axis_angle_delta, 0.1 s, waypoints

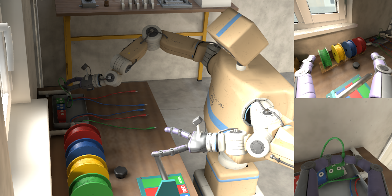R 690 -391 106, 89 -37 -26, -38 -92 -1, 2, tips 0 -9 129, 0 9 130. L 409 310 248, 85 -48 -22, -49 -87 -1, 126, tips 0 75 146, 0 -74 147. Base. Camera 743 1488 1090, -20 -85 -49, -98 21 4

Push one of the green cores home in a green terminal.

right position: 2.5 0.2 -0.9; rotation: -0.70 -0.71 -0.05 12.9; gripper: 0.0; thumb: 0.0 1.4 -0.9; index: 0.0 -2.3 -1.7
left position: 0.0 0.0 0.0; rotation: -0.07 -0.69 -0.72 0.1
base: 0.0 0.0 0.0
